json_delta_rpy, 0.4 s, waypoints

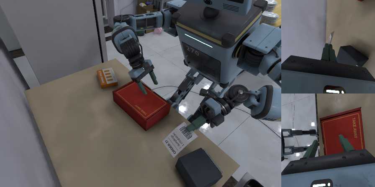R 484 4 140, -23 46 -86, 97 14 -18, 70. L 540 288 174, 90 -16 -40, -37 19 -91, 0. Base. Camera 908 437 684, -46 -55 -70, -78 62 3

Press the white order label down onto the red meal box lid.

{"right": {"position": {"x": 89.9, "y": 11.1, "z": 48.0}, "rotation": {"roll": -7.8, "pitch": -10.7, "yaw": -1.8}}, "left": {"position": {"x": -9.3, "y": -128.9, "z": 27.2}, "rotation": {"roll": 3.2, "pitch": 9.1, "yaw": 7.6}}, "base": {"forward": 0.0, "left": -0.1, "turn_left": 0.0}}
